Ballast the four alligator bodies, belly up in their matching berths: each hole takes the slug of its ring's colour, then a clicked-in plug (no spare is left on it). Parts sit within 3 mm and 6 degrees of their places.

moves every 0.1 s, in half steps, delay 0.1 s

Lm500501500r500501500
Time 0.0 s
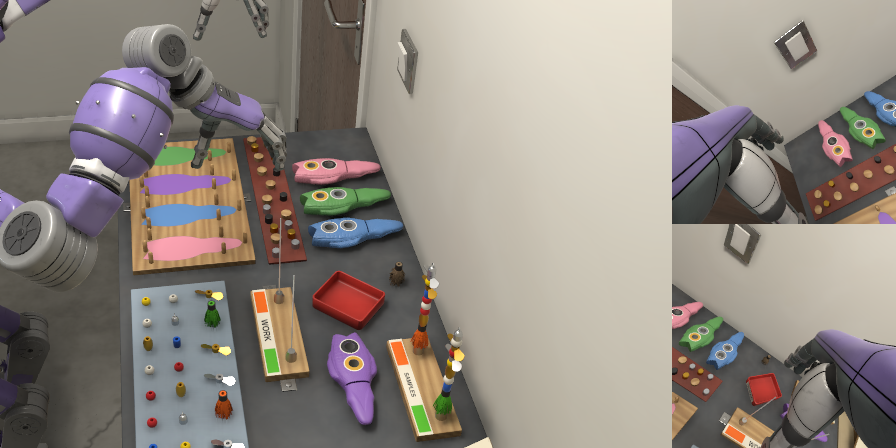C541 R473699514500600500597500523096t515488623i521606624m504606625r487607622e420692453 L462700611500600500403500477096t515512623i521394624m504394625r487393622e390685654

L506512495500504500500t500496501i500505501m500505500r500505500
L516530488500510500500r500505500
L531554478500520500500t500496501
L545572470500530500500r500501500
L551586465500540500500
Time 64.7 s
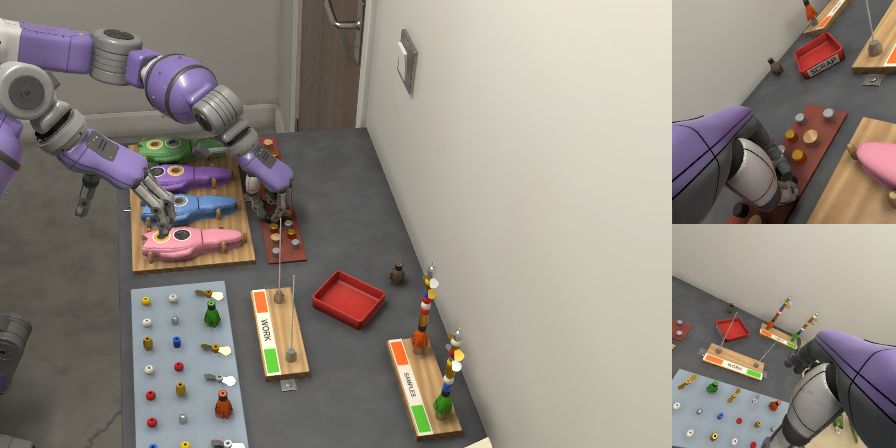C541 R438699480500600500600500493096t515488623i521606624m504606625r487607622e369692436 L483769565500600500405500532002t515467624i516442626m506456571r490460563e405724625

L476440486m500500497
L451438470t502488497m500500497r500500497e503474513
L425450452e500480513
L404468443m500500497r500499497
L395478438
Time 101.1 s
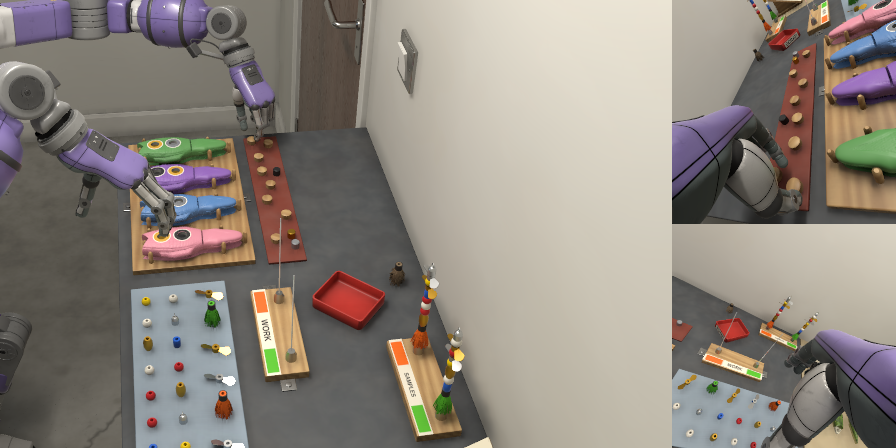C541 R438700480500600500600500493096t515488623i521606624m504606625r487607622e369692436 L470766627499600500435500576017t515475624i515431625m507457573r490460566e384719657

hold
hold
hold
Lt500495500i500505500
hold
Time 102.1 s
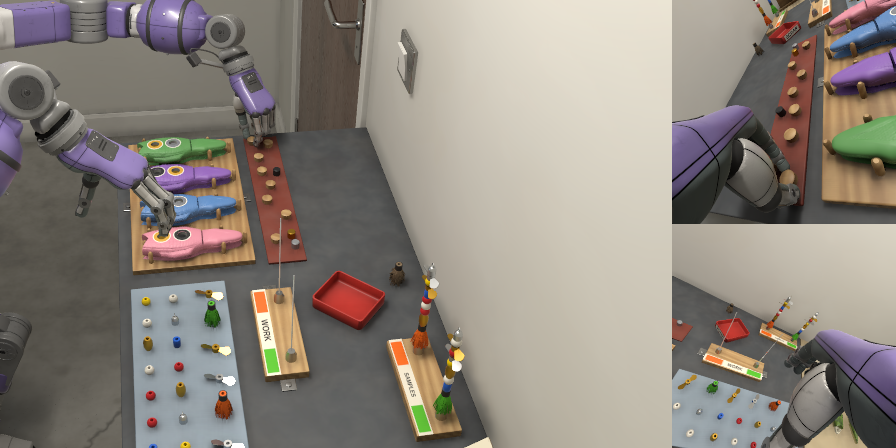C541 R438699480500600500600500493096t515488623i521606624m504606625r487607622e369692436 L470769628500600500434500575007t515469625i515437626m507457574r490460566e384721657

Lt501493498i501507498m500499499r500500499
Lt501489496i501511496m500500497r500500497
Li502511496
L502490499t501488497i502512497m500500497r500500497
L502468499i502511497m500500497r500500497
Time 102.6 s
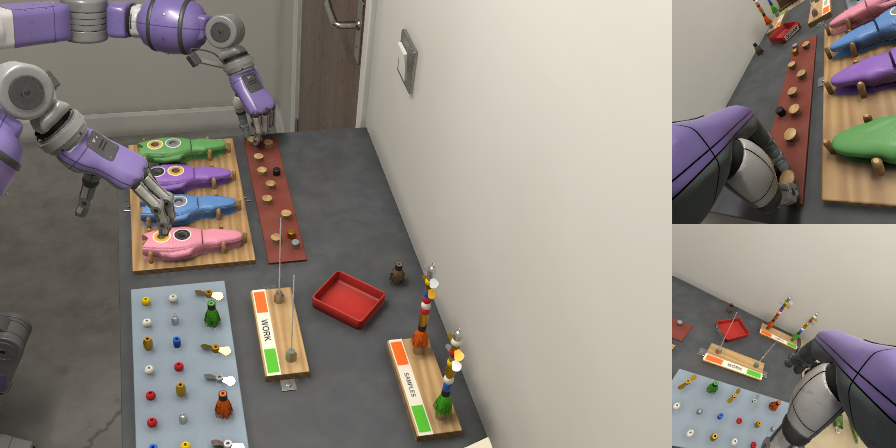C541 R438699480500600500600500493096t515488623i521606624m504606625r487607622e369692436 L470769628500600500434500575005t515468624i516439625m507457571r490460563e384721657

L488448494500504500500m500500497
L463436486500508500500m500500497r500500497
L433440473500514500500
L408456463500518500500m500500497r500499497e442474546
L393472457501520502500e435474546
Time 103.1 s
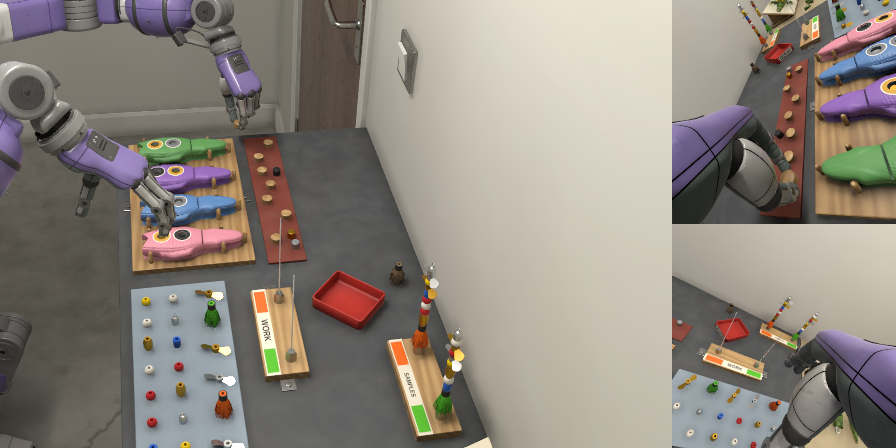C541 R438699480500600500600500493096t515488623i521606624m504606625r487607622e369692436 L461756624501600500439500580005t515468624i516439626m507456567r490460559e379717661

L389478455500520503500m500500497e437476539
L394488456498520501500t502489497m500499498r500499499e439480533
L402498460498518501500
L427518471498514501500
L462534484r499499499
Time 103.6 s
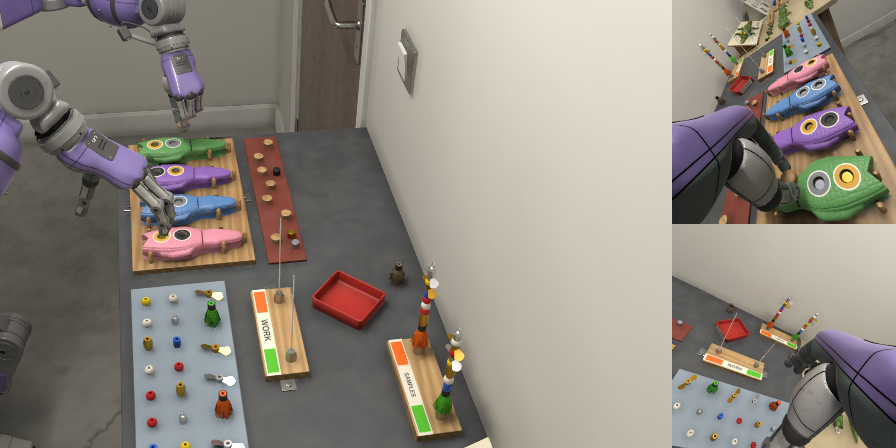C541 R438699480500600500600500493096t515488623i521606624m504606625r487607622e369692436 L435753613501600501453500588006t516468624i516439626m507456563r490458556e363711671

L488536494498504501500
hold
L500506500
hold
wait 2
Le499514498
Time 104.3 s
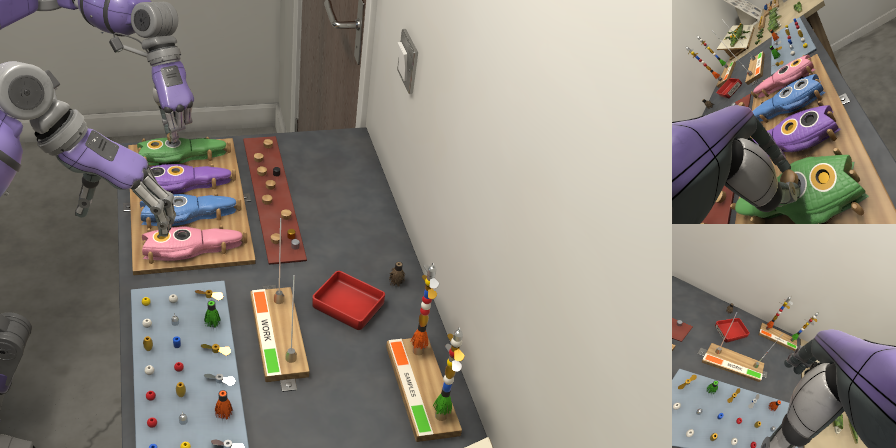C541 R438699480500600500600500493096t515488623i521606624m504606625r487607622e369692436 L432758612500600500456500590006t516468624i516439626m507456563r489457556e360711672

Le502524496
Le499532496
Le502532493
Le501536492
Le503538490
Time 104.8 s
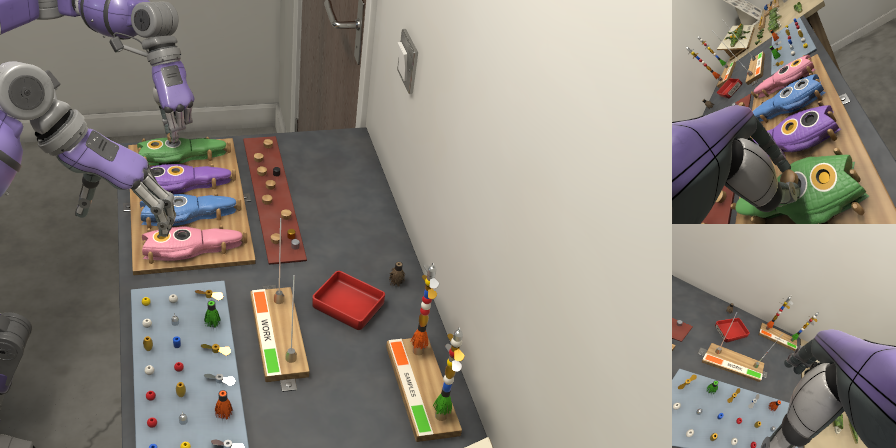C541 R438699480500600500600500493096t515488623i521606624m504606625r487607622e369692436 L432758612501600500456500590006t516468624i516439626m507456563r489457556e360717671

Le503544488
Le505550483
Le506556478
Le509558473
Le507542479
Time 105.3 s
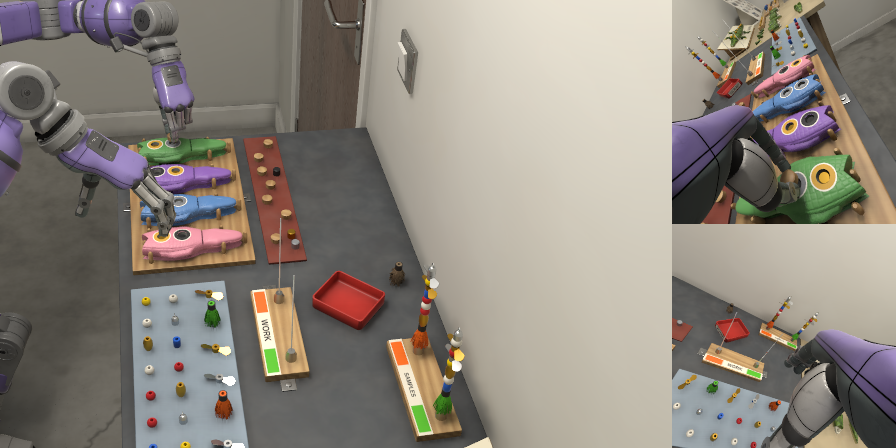C541 R438699480500600500600500493096t515488623i521606624m504606625r487607622e369692436 L432758612501600500456500590006t516468624i516439626m507456563r489457556e361728668

L500500500501500502500
hold
L500500500
hold
hold
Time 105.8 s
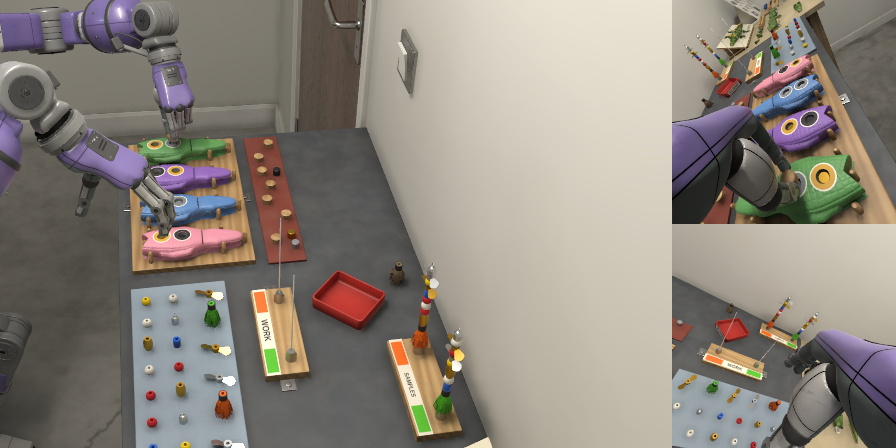C541 R438699480500600500600500493096t515488623i521606624m504606625r487607622e369692436 L432758612500600500456500590006t516468624i516439626m507456563r489457556e362734665

L500504500
L503508500
L503512500
L501514502
hold
hold
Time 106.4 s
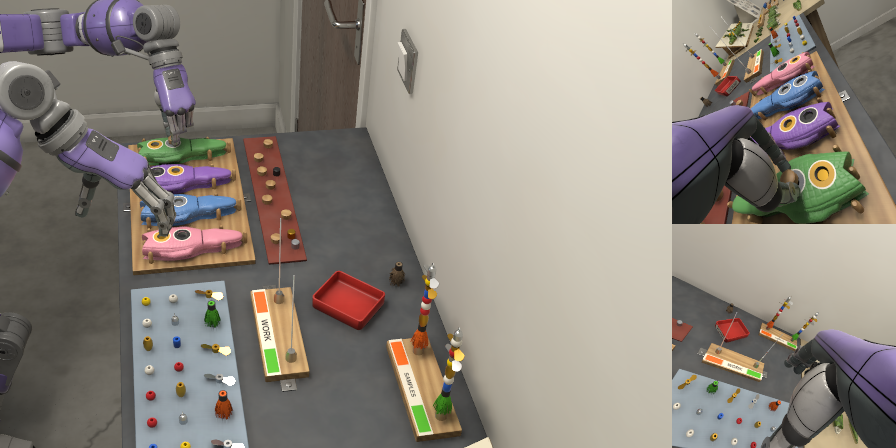C541 R438699480500600500600500493096t515488623i521606624m504606625r487607622e369692436 L432760612500600500456500590006t516468624i516439626m507456563r489457556e361735665

hold
Lt501491497i501509497
Lt500497499i500503499
Lt500501500i500499500
Lt500501500i500499500
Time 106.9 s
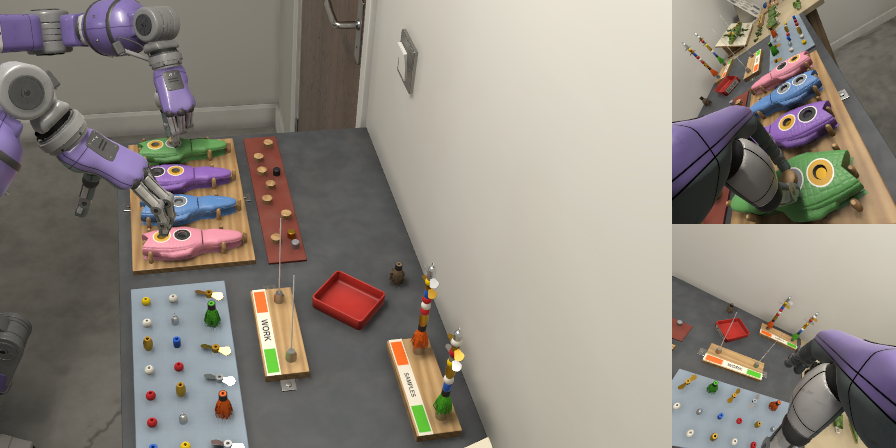C541 R438699480500600500600500493096t515488623i521606624m504606625r487607622e369692436 L432760612500600500456500590007t516469624i515438626m507456563r489457556e361735665

Lt500502500i500498500
Lt500502500i500498500
Lt500505500i500494500m500500502r500501502
Lm500501505r500501505
Lm500502507r501503506
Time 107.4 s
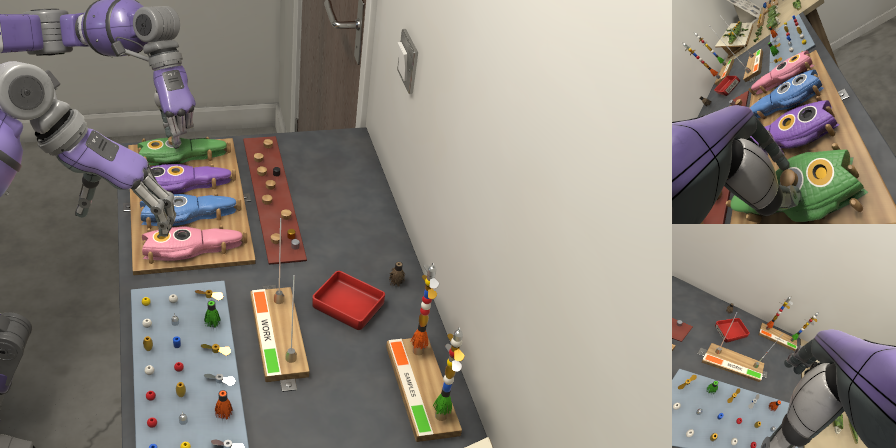C541 R438699480500600500600500493096t515488623i521606624m504606625r487607622e369692436 L432760612500600500456500590014t516473624i516433626m507456564r489458557e361735665

Lt499501500m499501507r501502506
L500496500i499500500m499500505r500501505
L502478499m500499503r500500504
L509460498
L543458499m500499502
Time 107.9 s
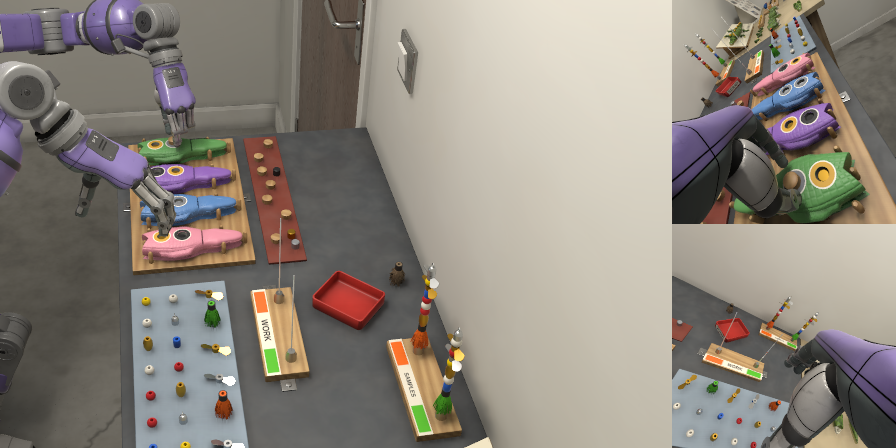C541 R438699480500600500600500493096t515488623i521606624m504606625r487607622e369692436 L432758612500600500456500590016t515475624i515430626m506457573r490460565e362734665

L580472501
L608492502
L622508503
L626516502
L621520502
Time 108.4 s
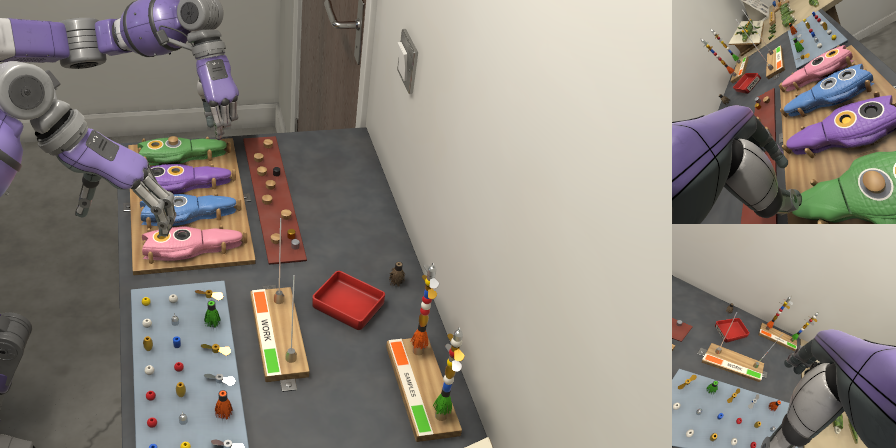C541 R438699480500600500600500493096t515488623i521606624m504606625r487607622e369692436 L456754612499600500456500590017t515475624i515430626m506456574r490460566e381734653

L601542502
L568566502
L535572503
L512558503
L501534502
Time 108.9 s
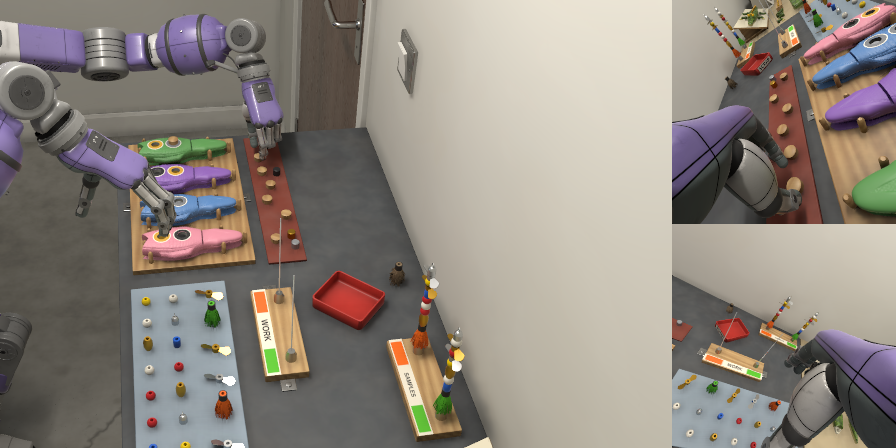C541 R438699480500600500600500493096t515488623i521606624m504606625r487607622e369692436 L475767613499600500456500590017t515475624i515430626m506456574r490460566e396731638

L500512500
hold
hold
Lt500495500i500507500
hold
Lt500495500i501507500
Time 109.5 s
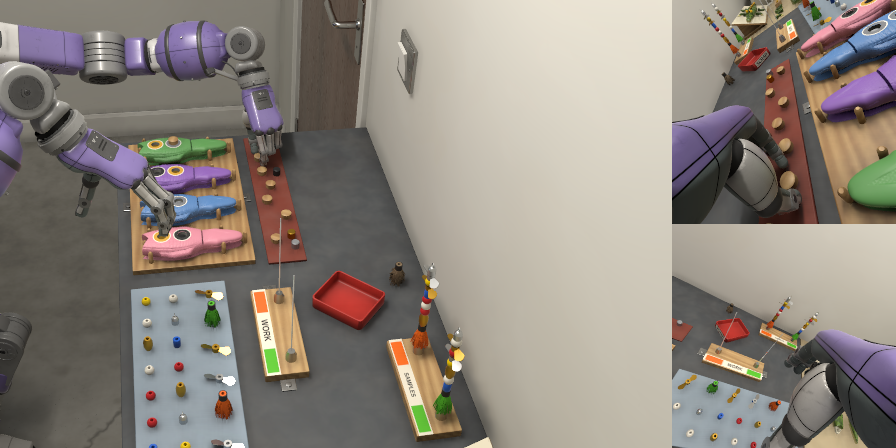C541 R438699480500600500600500493096t515488623i521606624m504606625r487607622e369692436 L475769613500600500456500590015t515474624i515432626m506456574r490460566e395732638

Lt500496500i501507500
Lt500496500i501507500
Lt500497499i500505498
Lt501493498i501508497m500500498r500500498
Lt501488496i502512495m500500497r500500497
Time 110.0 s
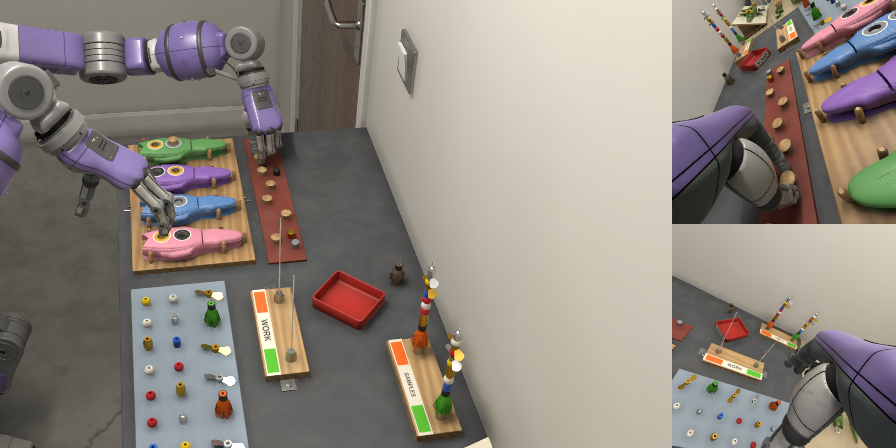C541 R438699479500600500600500493096t515488623i521606624m504606625r487607622e369692436 L475769613500600500456500590007t515470625i515439627m506456574r490460566e395732638

L500488500i502511496m500500497r500500497
L500466500t501487496i502512496m500500497r500500497
L485444491500504500500m500500497r500500497
L461434477500508500500t501488497m500500497r500500497
L432442459500514500500
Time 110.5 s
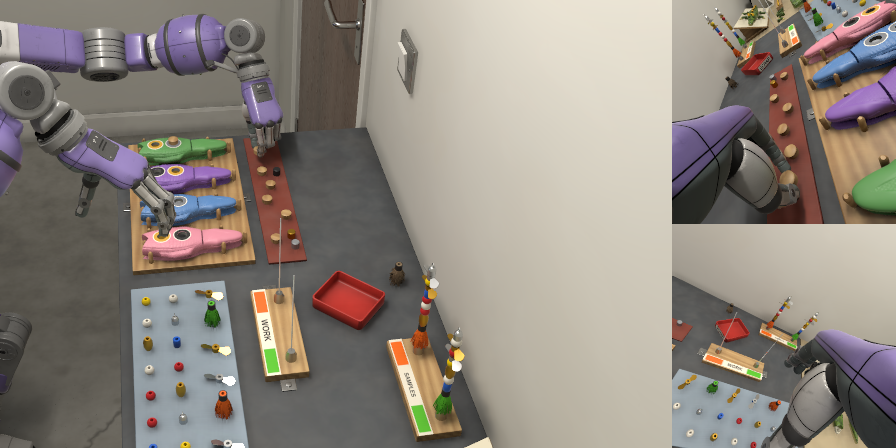C541 R438699480500600500600500493096t515488623i521606624m504606625r487607622e369692436 L474763612500600500456500590006t515469624i516440626m506456570r490460561e395731639

L408460445498518501500m500500497r500499497
L397474436498520501500
L391478433498522501500e459520532
L395486435498520501500m500500497r500499498
L403500441500518503500
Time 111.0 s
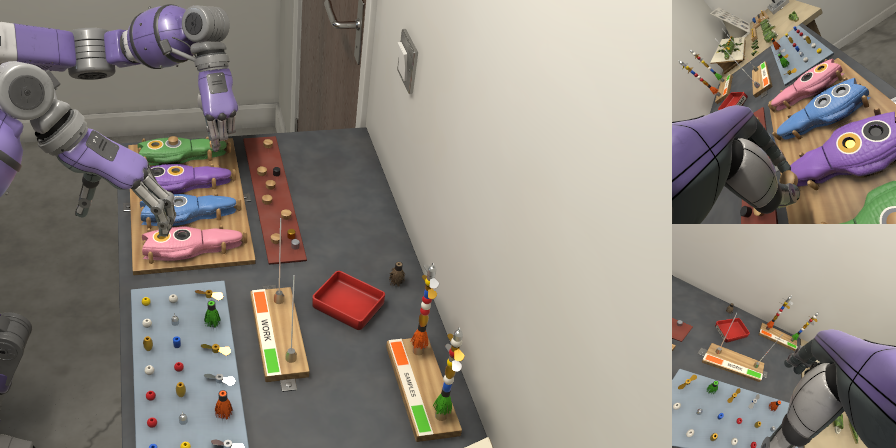C541 R438699480500600500600500493096t515488623i521606624m504606625r487607622e369692436 L451753598501600501471500596007t515469624i516440626m506456567r490459557e386736647

L426516454500514503500
L460534475m500499498r500499499
L487536493497504502500
L496522498
hold
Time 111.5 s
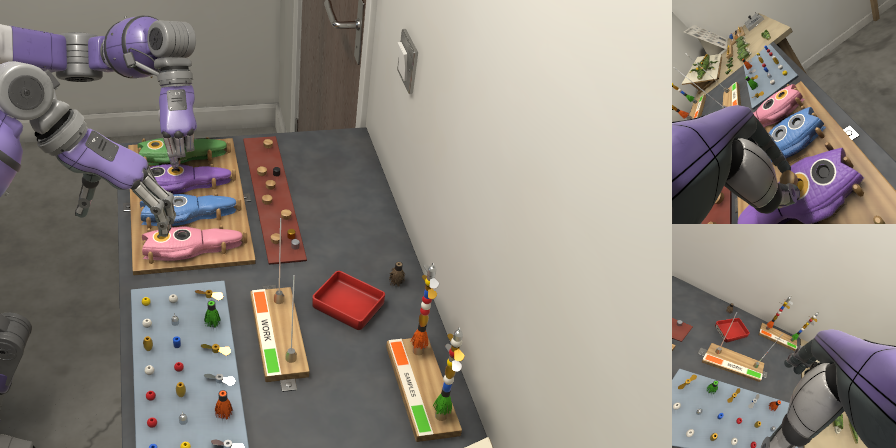C541 R438699480500600500600500493096t515488623i521606624m504606625r487607622e369692436 L436757589500600500480500598007t515469624i516440626m507455563r490457555e380740650

hold
L502506499
L503510498
L502512499
L500512500
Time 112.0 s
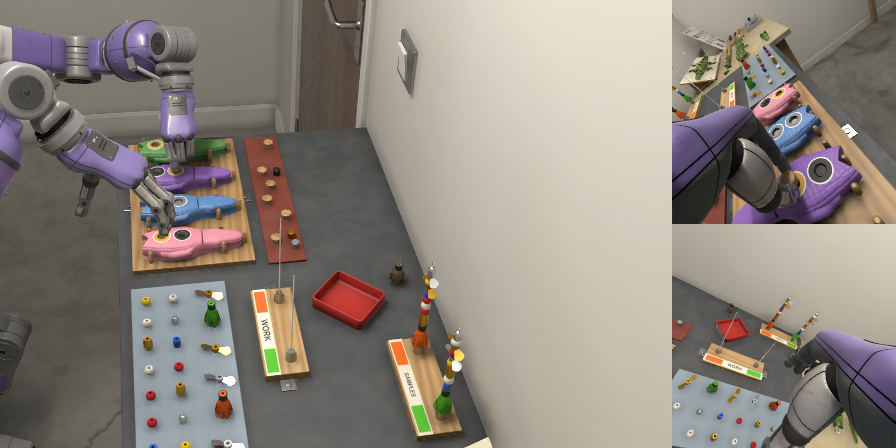C541 R438699480500600500600500493096t515488623i521606624m504606625r487607622e369692436 L436759589500600500481500598007t515469624i516440626m507454563r490457555e379741650

L500508500
Lt502487496
hold
hold
Lt501494499i501506499
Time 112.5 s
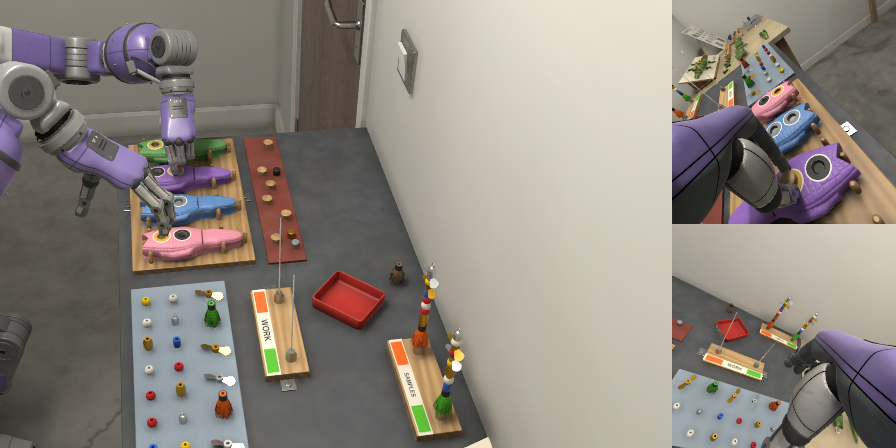C541 R438699480500600500600500493096t515488623i521606624m504606625r487607622e369692436 L436761589500600500481500598007t515469624i516440626m507454563r490457555e379742650

Lt499500500i500501500
Lt500501500i500499500
Lt500502500
Lt500502500i500498500
Lt500502500i500497500
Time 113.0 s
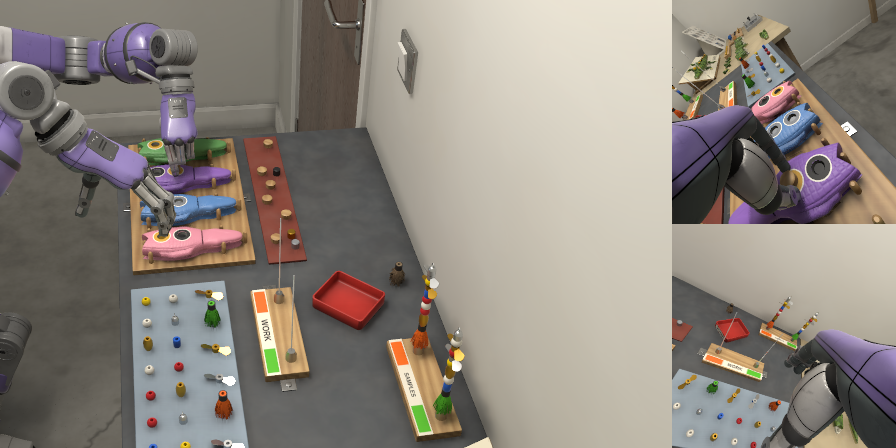C541 R438699480500600500600500493096t515488623i521606624m504606625r487607622e369692436 L436760589500600500481500598010t515472625i516438626m507454563r490457555e379742650

Lt500505500i499493500m500502503r500501504
Lt500503500m500501503r500501505
Lm500500505r500501506
Lm500500504r500501506
Lm500503505r500501505
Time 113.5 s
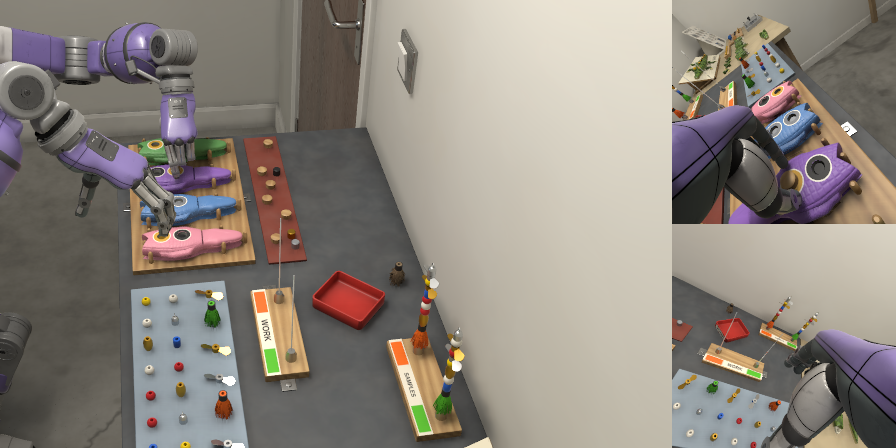C541 R438699480500600500600500493096t515488623i521606624m504606625r487607622e369692436 L436760589500600500481500598017t515475625i515431626m507456567r490459561e379742650

Lm500502505
L501488502r500501502
L503466500500498500500
L527458502502494499500m500499502
L564468503502490499500
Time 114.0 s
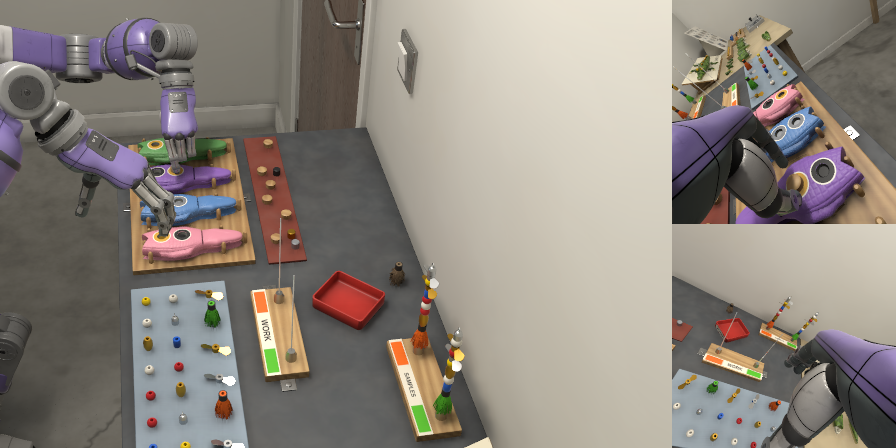C541 R438699480500600500600500493096t515488623i521606624m504606625r487607622e369692436 L437756589500600500480500598016t515476625i515431626m507458572r490460566e380741650

L599488503500486500500
L616506503500482500500m499499501
L626518505500480500500
L629524506500478500500
L619534506502480499500
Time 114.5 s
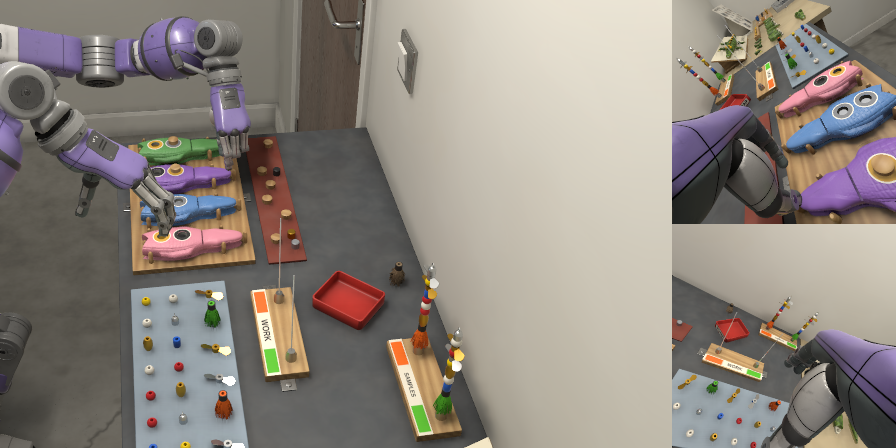C541 R438699480500600500600500493096t515488623i521606624m504606625r487607622e369692436 L464755590499600499466500594017t515476625i515431626m506457574r490460566e393735638

L599548503500484497500
L565558502502488496500i500501499
L534558501
L511544501
L501522502
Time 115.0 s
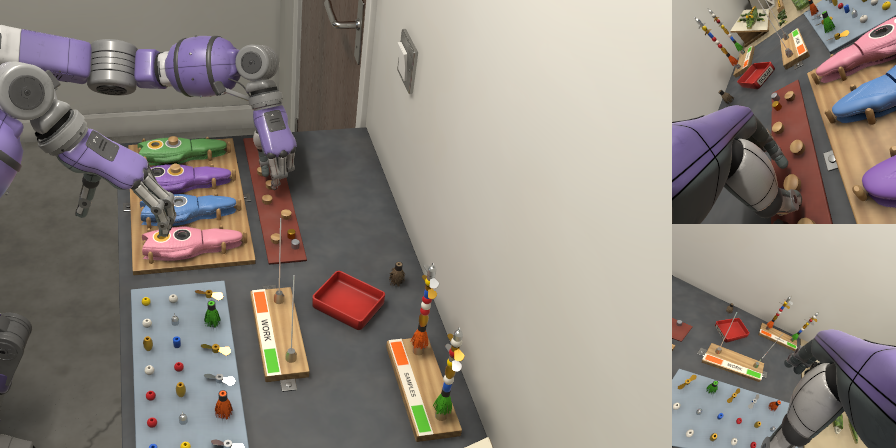C541 R438699480500600500600500493096t515488623i521606624m504606625r487607622e369692436 L482768591499600500456500590017t515476625i515432625m506456574r490460566e403730624

hold
hold
Lt500497500i500502500
Lt500494500i500504500
hold
Lt500495500i500504500
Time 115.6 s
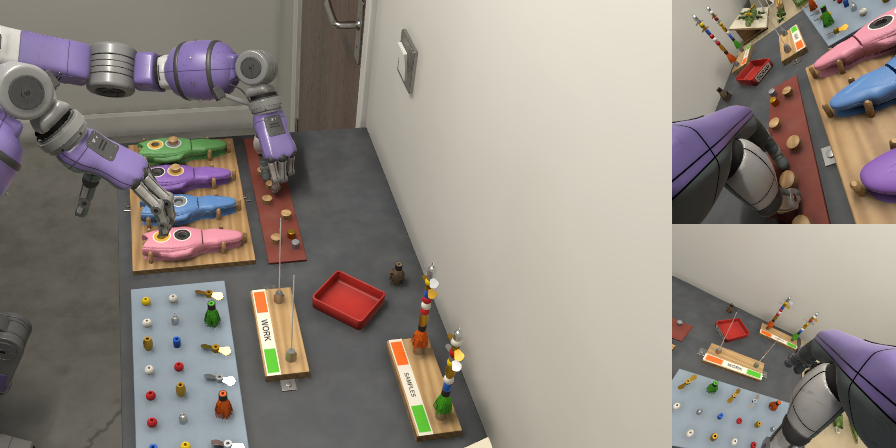C541 R438699480500600500600500493096t515488623i521606624m504606625r487607622e369692436 L482769591500600500456500590013t515473625i515433625m506456574r490460566e403731624

Lt500495500i500504500
Lt500495500i500504500
Lt500499500i500501500
Lt501495498i501505498m500500499r500499499
Lt501491497i501509497m500500497r500500497
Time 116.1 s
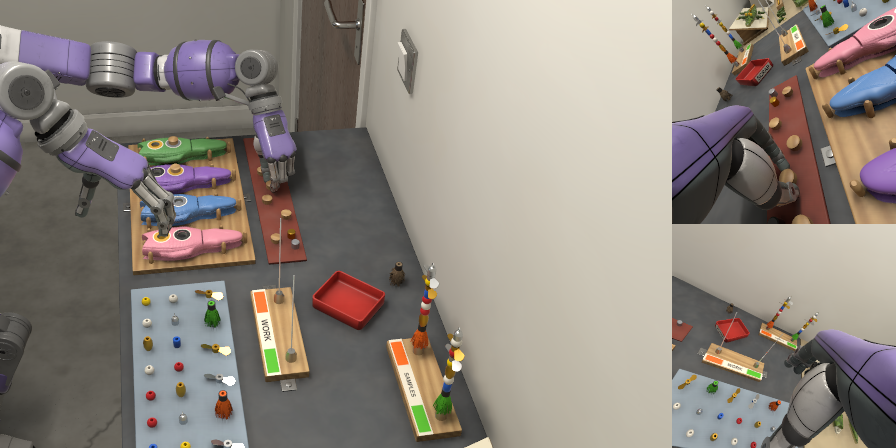C541 R438699480500600500600500493096t515488623i521606624m504606625r487607622e369692436 L482769591500600500456500590007t515468625i515436626m506456574r490460566e403731624

Lt501488496i501511497
L500496500m500500497r500500497
L500474500m500500497r500500497
L496450498i502511497m500500497r500500497
L475430484t501490497m500500497r500500497
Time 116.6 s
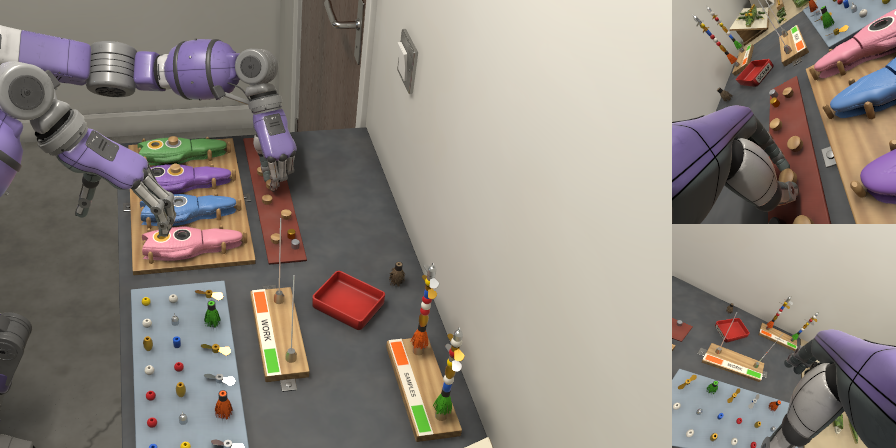C541 R438699480500600500600500493096t515488623i521606624m504606625r487607622e369692436 L482768591500600500456500590005t515467624i515437625m506456570r490460562e403730625

L450426468
L418444450m500500497r500499497
L395470438e461538541
L384486431m500500497r500499498e460540537
L386490429
